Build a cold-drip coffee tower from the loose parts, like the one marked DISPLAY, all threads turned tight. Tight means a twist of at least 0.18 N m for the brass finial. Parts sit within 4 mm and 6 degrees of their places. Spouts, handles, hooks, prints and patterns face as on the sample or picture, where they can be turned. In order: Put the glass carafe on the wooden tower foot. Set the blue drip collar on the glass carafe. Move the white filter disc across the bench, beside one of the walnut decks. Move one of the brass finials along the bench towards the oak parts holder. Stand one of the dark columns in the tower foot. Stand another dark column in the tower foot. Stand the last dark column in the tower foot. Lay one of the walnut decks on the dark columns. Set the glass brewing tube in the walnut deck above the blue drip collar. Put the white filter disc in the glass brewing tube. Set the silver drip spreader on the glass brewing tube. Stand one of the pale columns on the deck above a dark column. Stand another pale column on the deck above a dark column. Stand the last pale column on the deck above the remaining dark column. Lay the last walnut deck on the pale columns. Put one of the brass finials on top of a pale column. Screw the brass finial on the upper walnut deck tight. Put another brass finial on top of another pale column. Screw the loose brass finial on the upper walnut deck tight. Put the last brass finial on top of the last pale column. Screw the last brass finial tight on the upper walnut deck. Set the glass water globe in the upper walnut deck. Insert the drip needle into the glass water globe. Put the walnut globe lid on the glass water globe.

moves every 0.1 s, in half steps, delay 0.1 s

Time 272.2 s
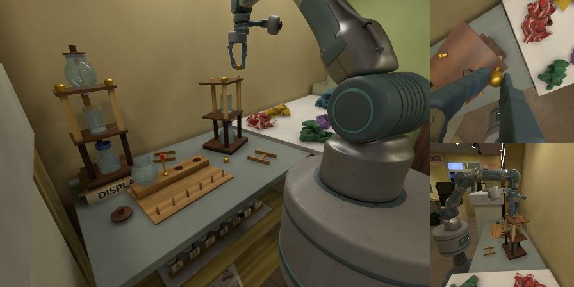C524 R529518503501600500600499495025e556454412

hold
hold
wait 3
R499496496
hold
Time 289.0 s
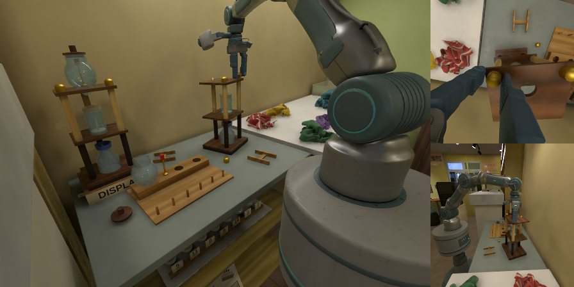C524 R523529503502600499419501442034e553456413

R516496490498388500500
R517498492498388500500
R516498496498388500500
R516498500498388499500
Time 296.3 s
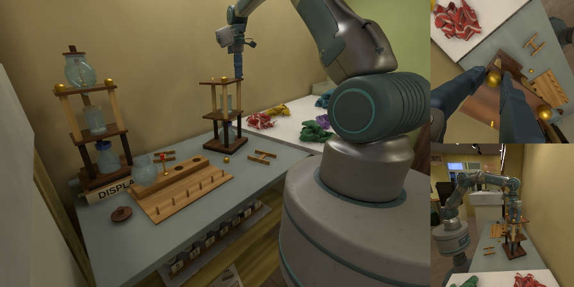C524 R526528501501600499488499401034e554454411

R515498502500388498500
R514498505500388498500
R512496507500388500500
R511496512498388500500
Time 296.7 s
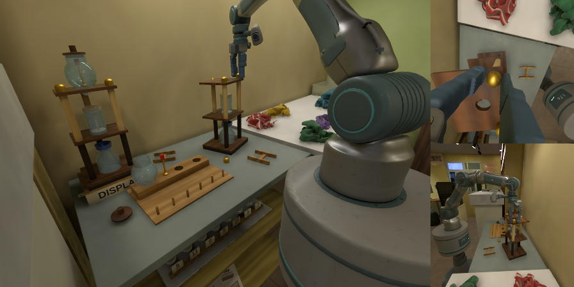C524 R528529502502600499557498418034e556454412

R507498513500390500500
R500500510500406500500
R495498505500428500488
R494496501502460500500
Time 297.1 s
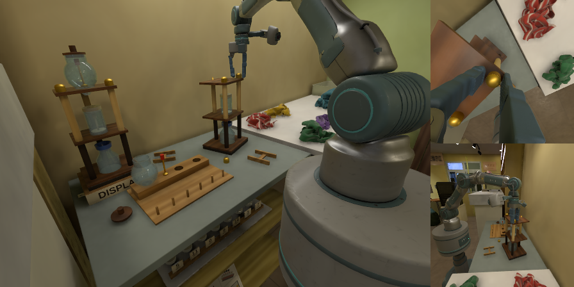C524 R530529505501600498600499493034e556456414

hold
R500496498502500500500
hold
R501496498500500500495
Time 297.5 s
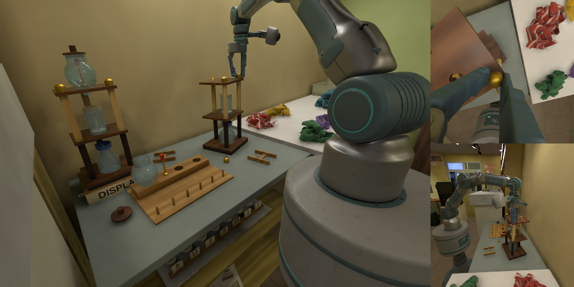C524 R529529505501600499599499511026e556457415

hold
hold
R501496494500528500500
R500496492500560500500
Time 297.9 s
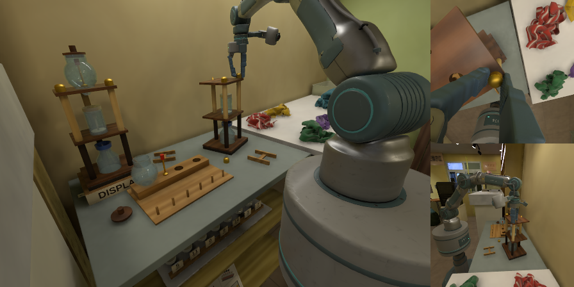C524 R529529505501600499599499511026e556457415

R499496488502586500500
R497496486502602500500
R495496487500610500500
R493496489500612500500
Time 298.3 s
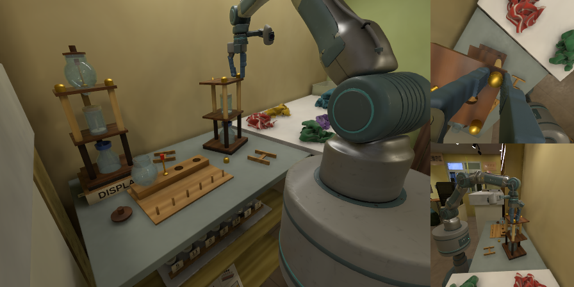C524 R529529503502600500584498445026e555455413

R490496492500612502500
R490496494500608502500
R493496496500582502500
R496496499500552502500
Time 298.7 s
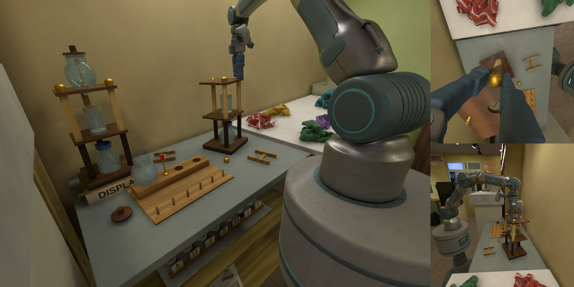C524 R527529502502600499527498404026e555455412

R498496499500538502500
R498496499502538501500
R498496499502538500500
R498496500502542500500
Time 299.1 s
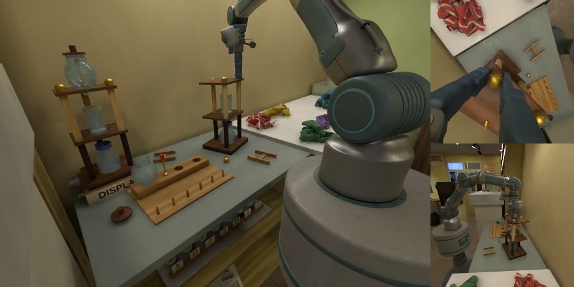C524 R526529502502600498492498400026e554455412

R494496501502566500500
R493496504502594501500
R493496506502610501500
R494496508504612499500
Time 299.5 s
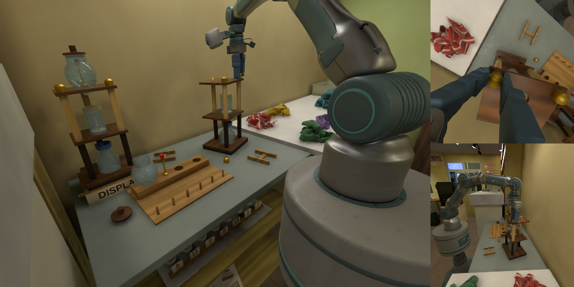C524 R524529502502600498446499416026e553456413

R496496509504612499500
R498496509504606499500
R501496506504582499500
R503496503504554499500
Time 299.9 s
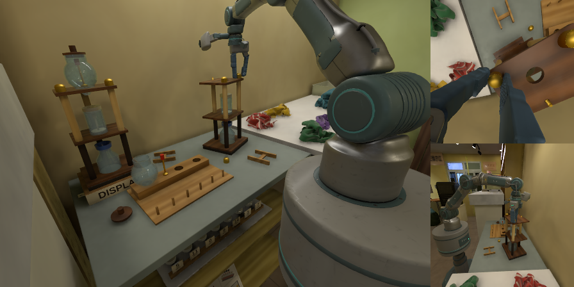C524 R523529505501600498400501490026e553458415

R504496501502540500500
R504496501502536500500
R504496501502536500500
R504496501501542498500
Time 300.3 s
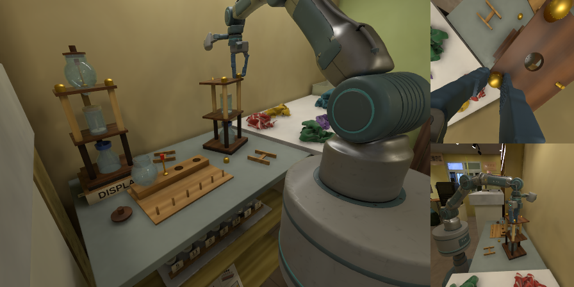C524 R523529506501600499402501518026e553459416

R507496504500568498500
R510496506502594500500
R512496505501608498500
R513496503501612498500
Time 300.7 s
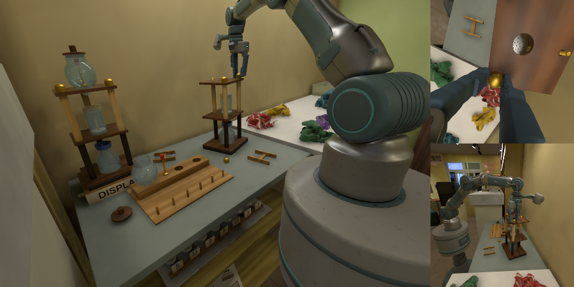C524 R524529507501600499429501570026e553460417

R515496501501612498500
R514496499501612498500
R516496496501612498500
R515496494501612498500
